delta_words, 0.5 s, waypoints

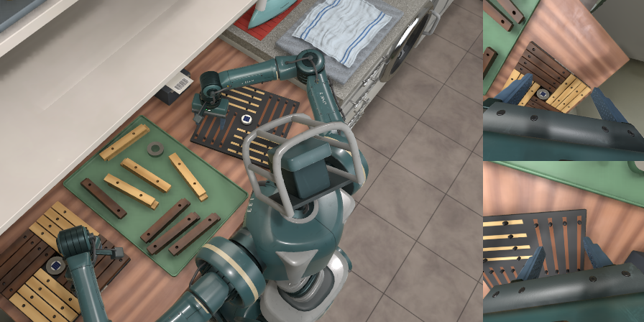R -12 1484 1026, 0 100 0, -98 0 20, 71. L -299 1342 453, 0 100 0, -18 0 -98, 110. Base. Camera 2399, 5 86 51, 100 -6 0

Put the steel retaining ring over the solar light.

R left 176 down 11 near 75 cw 33 tipleft 1 L right 0 tipaway 0 B500500500
